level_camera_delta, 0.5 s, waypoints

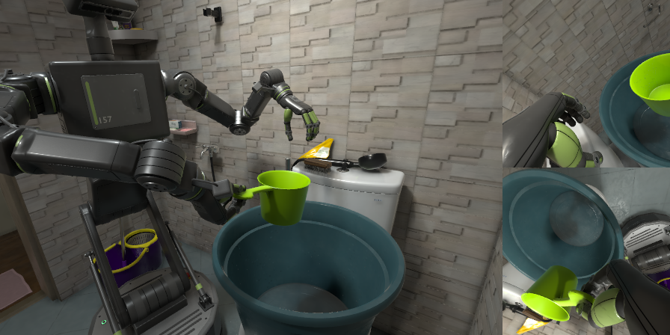R -36 249 530, 55 10 83, -11 99 -4, 3, tips 15 35 125, 21 54 126, 5 54 124, -12 48 122, -28 50 109. L 147 198 840, 6 99 -12, -72 13 68, 56, tips 15 -11 124, 21 -82 126, 4 -82 125, -12 -82 122, -27 -84 109. Camera 1153, -2 33 94, 100 5 0

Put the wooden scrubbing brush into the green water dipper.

R500500500500500500497t503533484i498475487m500494498r500498499l500500500 L522511553489442506499t500501500i500500500m500500500r500500500l500500500
